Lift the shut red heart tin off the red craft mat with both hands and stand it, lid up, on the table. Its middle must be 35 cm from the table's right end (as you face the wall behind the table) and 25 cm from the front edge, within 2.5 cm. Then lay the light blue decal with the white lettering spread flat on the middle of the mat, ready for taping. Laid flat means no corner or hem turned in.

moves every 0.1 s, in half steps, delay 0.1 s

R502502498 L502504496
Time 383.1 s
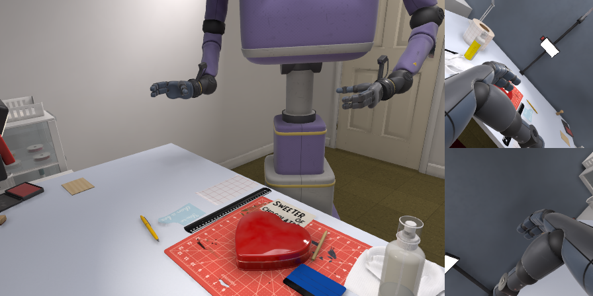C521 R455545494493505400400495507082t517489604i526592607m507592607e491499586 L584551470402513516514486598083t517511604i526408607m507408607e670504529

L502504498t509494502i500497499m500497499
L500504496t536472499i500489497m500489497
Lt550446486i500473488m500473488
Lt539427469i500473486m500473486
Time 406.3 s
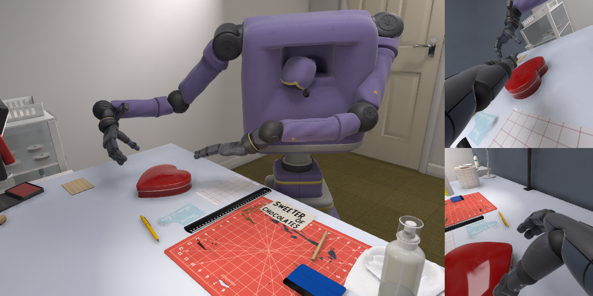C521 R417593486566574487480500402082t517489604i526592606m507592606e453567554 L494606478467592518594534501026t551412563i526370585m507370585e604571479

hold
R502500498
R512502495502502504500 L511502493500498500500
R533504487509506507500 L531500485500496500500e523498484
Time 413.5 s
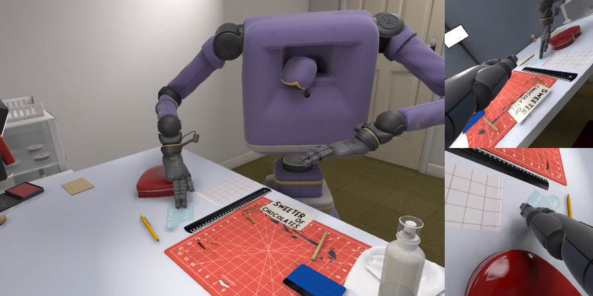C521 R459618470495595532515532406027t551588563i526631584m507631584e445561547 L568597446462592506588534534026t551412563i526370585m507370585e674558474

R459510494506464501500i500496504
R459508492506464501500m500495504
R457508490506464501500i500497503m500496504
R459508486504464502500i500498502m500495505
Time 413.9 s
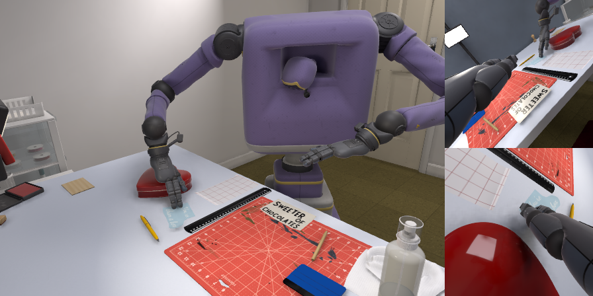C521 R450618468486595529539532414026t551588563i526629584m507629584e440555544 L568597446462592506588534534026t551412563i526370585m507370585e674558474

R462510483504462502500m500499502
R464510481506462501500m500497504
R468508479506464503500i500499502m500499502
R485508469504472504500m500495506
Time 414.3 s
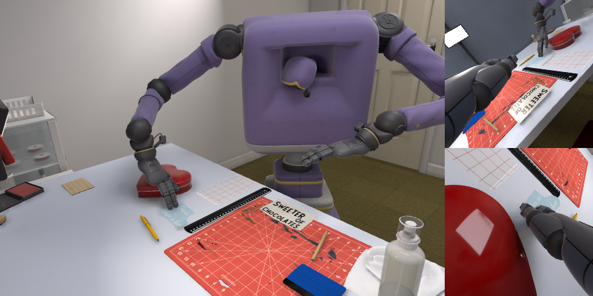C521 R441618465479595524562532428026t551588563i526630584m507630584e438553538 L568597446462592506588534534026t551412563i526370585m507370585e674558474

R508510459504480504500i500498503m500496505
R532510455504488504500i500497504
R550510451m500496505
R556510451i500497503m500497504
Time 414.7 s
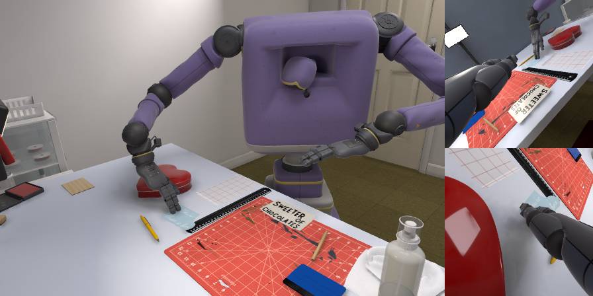C521 R444618456476595520571532437025t551588563i526628586m507628586e440556529 L568597446462592506588534534026t551412563i526370585m507370585e674558474

R554510453i500498502m500498502
R545512462i500499501
R535512471m500499501
R521512484m500499501
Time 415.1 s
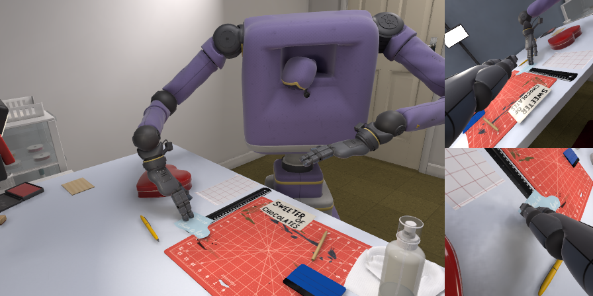C521 R454617447476595521571532437024t551588563i526628587m507628587e445561520 L568597446462592506588534534026t551412563i526370585m507370585e674558474

Ri500500501m500500501
hold
R502510500i500500501m500500501
R504508500i500500501m500499501
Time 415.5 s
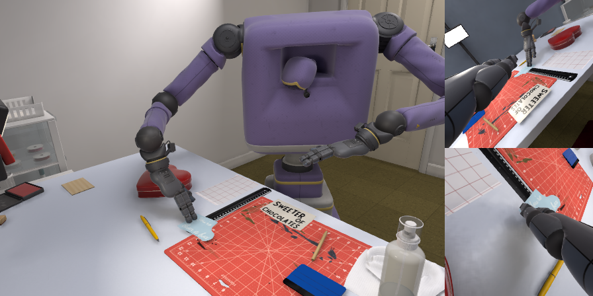C521 R455618445476595521570532437026t551588563i526629585m507629585e446562518 L568597446462592506588534534026t551412563i526370585m507370585e674558475

R507488493i500500499m500500499
R512466481
R526466455502498502500i500501499m500501499
R540486436502496502500i500501499m500501499
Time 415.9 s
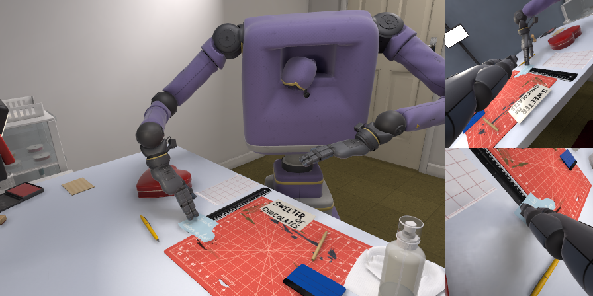C521 R457613443475594522570533437026t551588563i526630585m507630585e446561516 L568597446462592506588534534026t551412563i526370585m507370585e674558475

R542504430502496502500i500501499m500501499
R536514436
R524528458500498500500
R514536479
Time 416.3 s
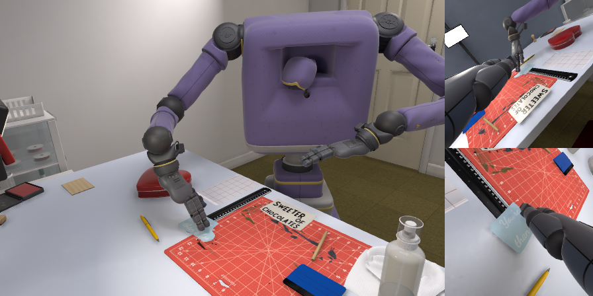C521 R465614429474594522572534439027t551588563i526631584m507631584e453563502 L568597445462592506588534534026t551412563i526370585m507370585e674558475

R521526484500502500500
R536510477
R553508469500504502500
R563508464500506502500
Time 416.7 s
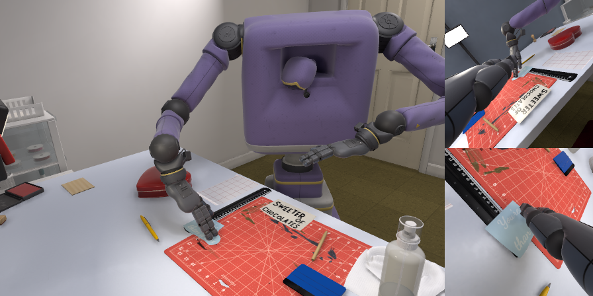C521 R471617425475594522571533438028t551588563i526631583m507631583e458565498 L568597446462592506588534534026t551412563i526370585m507370585e674558475

R569506462502506502500i500499501m500499501
R571506461502506502500
R573506459502506502500i500498502m500498502
R573506459502506502500i500497502m500497502
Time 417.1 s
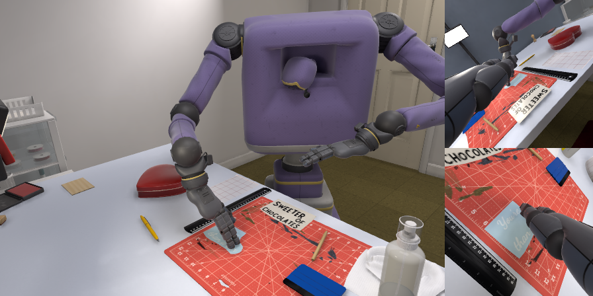C521 R485617417476594523568533435027t551588563i526631583m507631583e467566490 L568597446462592506588534534026t551412563i526370585m507370585e674558475

R575506459502506502500
R571508461502506502500i500498502m500498502
R563508464502506502500
R553506469
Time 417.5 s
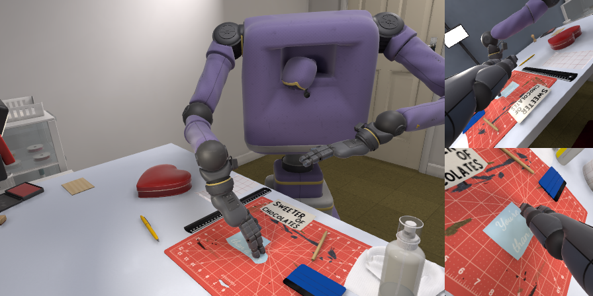C521 R500617408477594524565533432025t551588563i526629585m507629585e478565481 L568597446462592506588534534026t551412563i526370585m507370585e674558475

R542508474502504502500i500499502m500499502
R530508481
R517508488
R508508495
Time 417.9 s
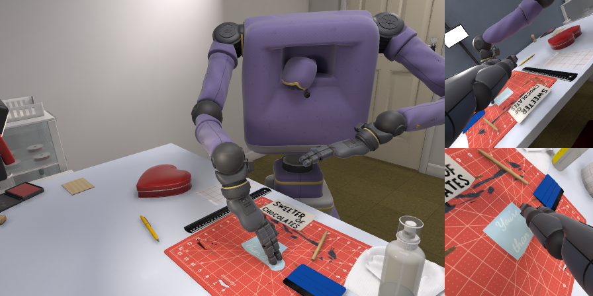C521 R508617404477594524564533431025t551588563i526629586m507629586e486563476 L568597446462592506588534534026t551412563i526370585m507370585e674558475

Ri500500501m500500501
hold
R500506498i500501500m500501500
R500490500
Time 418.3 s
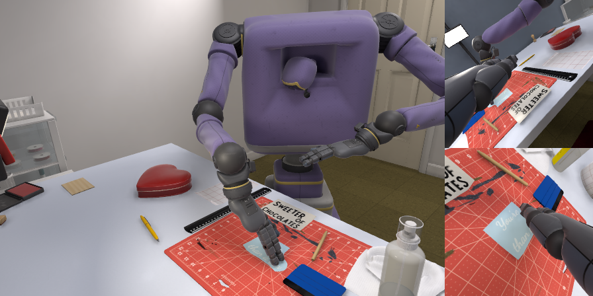C521 R509617404477594524564533431026t551588563i526629585m507629585e486562476 L568597446462592506588534534026t551412563i526370585m507370585e674558475

R498468500
R492456505
R483454516i500500499m500500499
R469450531
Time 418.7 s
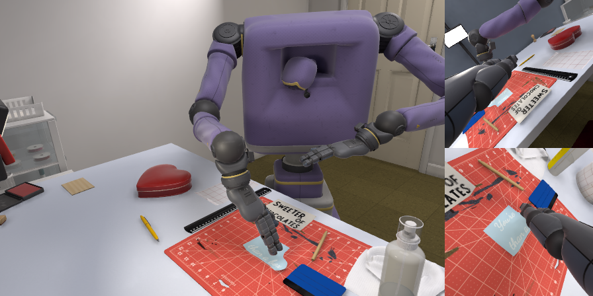C521 R507610405477594525564534431026t551588563i526629585m507629585e484562476 L568597445462592506588534534026t551412563i526370585m507370585e674558475

R458442542
R454440548
R456442548
R465454537
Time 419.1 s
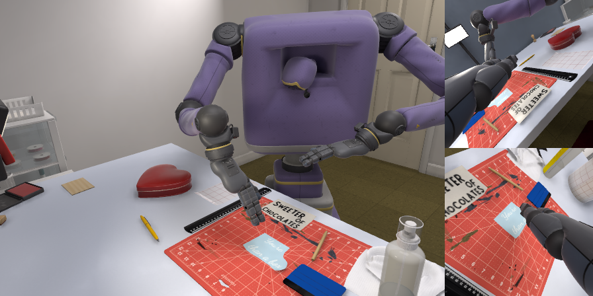C521 R498596415477594525564534431026t551588563i526630585m507630585e472563483 L568597446462592506588534534026t551412563i526370585m507370585e674558475

R476470524
R487486511
hold
hold
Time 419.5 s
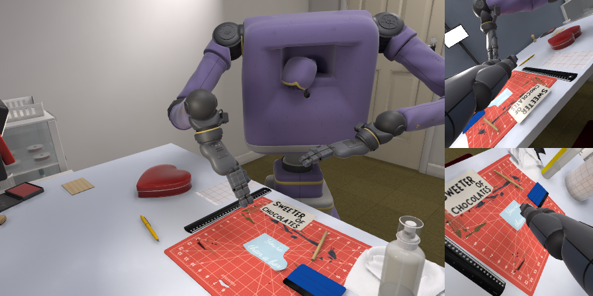C521 R493590420477594525564534431026t551588563i526630585m507630585e466562487 L568597446462592506588534534026t551412563i526370585m507370585e674558475

hold
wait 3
R503502494
hold
hold
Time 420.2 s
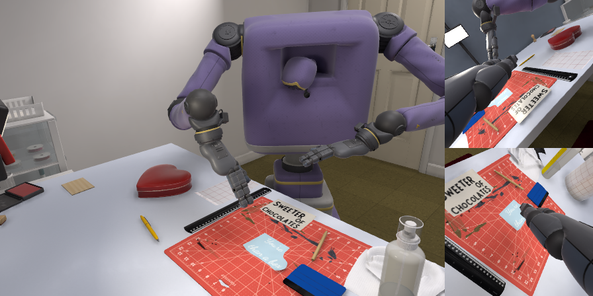C521 R494590420477594525564534431026t551588563i526630585m507630585e466562487 L568597446462592506588534534026t551412563i526370585m507370585e674558475

hold
hold
hold
hold
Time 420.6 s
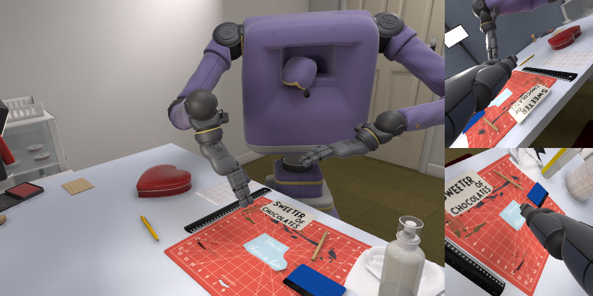C521 R494590420477594525564534431026t551588563i526630585m507630585e466562487 L568597446462592506588534534026t551412563i526370585m507370585e674558475

hold
hold
hold
hold
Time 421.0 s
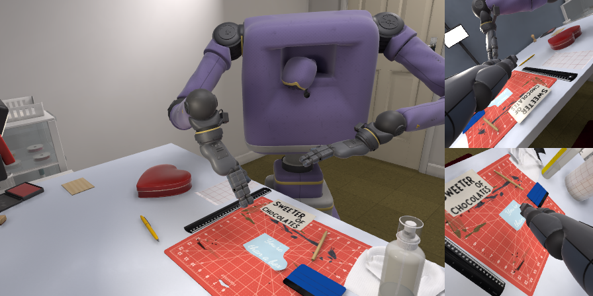C521 R494590420477594525564534431026t551588563i526630585m507630585e466562487 L568597446462592506588534534026t551412563i526370585m507370585e674558475

done
